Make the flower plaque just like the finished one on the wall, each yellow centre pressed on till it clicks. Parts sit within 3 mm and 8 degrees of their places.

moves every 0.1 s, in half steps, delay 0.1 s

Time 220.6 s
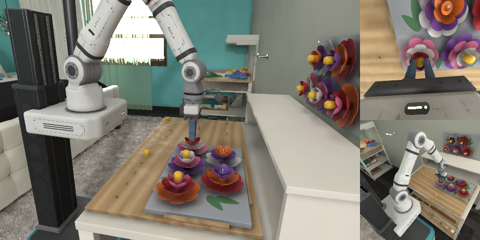C519 R513579430500600500482500402019e444442453

hold
hold
hold
hold
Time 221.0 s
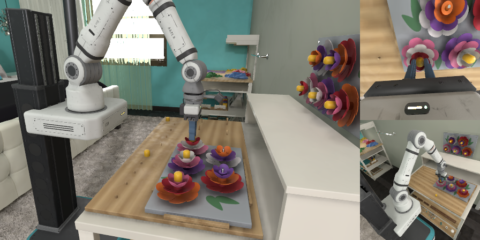C519 R513579430500600500482500402019e444442454

hold
R468510509
R468508509
hold
hold
R468510509
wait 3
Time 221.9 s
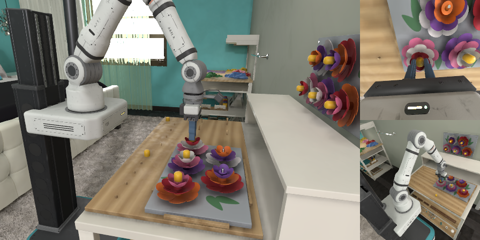C519 R513579430500600500482500402019e444442453

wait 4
R468510509503500505510
R468510509503500505506
hold
R469512511
R469508511
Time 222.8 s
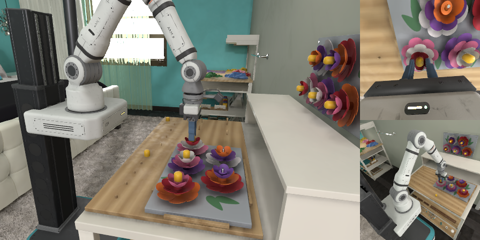C519 R513579430500600500482500402025e444442453

R469490511
R463474507
R431476505
R398490503503500505504
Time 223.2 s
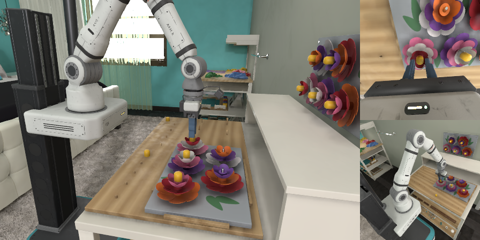C519 R512575430500600500482500402025e441440454

R383500500502500503500
R382504499
R384506495501500502500
R390514494
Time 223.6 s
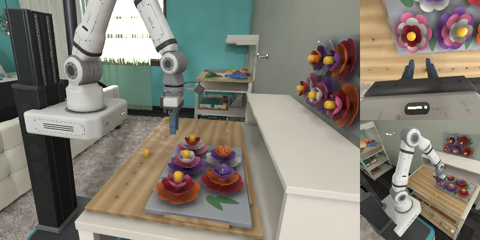C519 R494573429500600500482500402029e430434455

R403534496
R422550496
R451554498
R476546498502500499500
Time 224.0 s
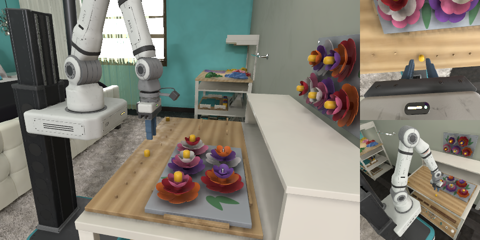C519 R475579428500600500482500402029e426433452

R492526498
hold
hold
hold
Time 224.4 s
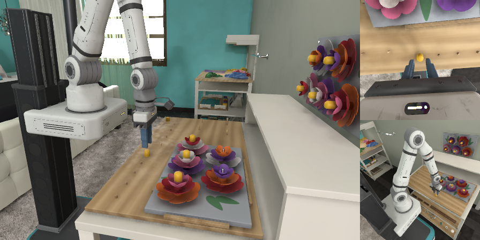C519 R472585428499600500482500402029e430436448

hold
hold
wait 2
R498518497
R496534498
